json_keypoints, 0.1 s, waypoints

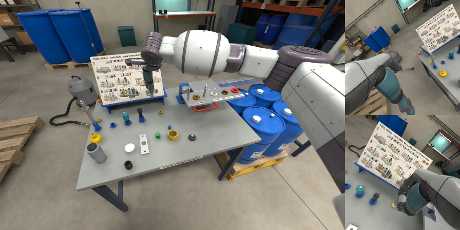R 837 -51 273, 0 0 -100, 100 3 0, 21, tips 21 34 153, 34 75 155, 8 78 154. L 636 544 433, 1 0 -100, -100 -1 -1, 119, tips 21 14 152, 30 -130 154, 6 -130 154. Base. Head -14 44. Camera 219 -20 647, 70 -18 -69, -24 -97 0
{"right": {"points": [837.3, -51.9, 392.7, 816.6, -52.0, 272.7, 857.9, -50.9, 272.7], "thumb": [21.2, 34.5, 153.1], "index": [34.0, 74.8, 155.2], "middle": [8.1, 77.7, 154.0]}, "left": {"points": [635.0, 544.6, 552.9, 566.3, 543.6, 432.5, 705.3, 544.4, 433.4], "thumb": [21.4, 13.5, 151.9], "index": [29.9, -129.6, 153.6], "middle": [5.8, -130.1, 154.5]}, "base": [0.0, 0.0, 0.000], "head": [-0.246, 0.766]}

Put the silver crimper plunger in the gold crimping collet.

{"right": {"points": [832.8, -124.5, 420.1, 818.4, -124.6, 300.2, 845.9, -123.9, 300.0], "thumb": [24.8, 57.1, 146.3], "index": [31.4, 61.0, 150.5], "middle": [7.9, 68.3, 150.1]}, "left": {"points": [635.7, 543.8, 553.6, 566.2, 543.8, 433.6, 705.2, 543.8, 433.6]}, "base": [0.0, -0.5, 0.000], "head": [-0.254, 0.768]}
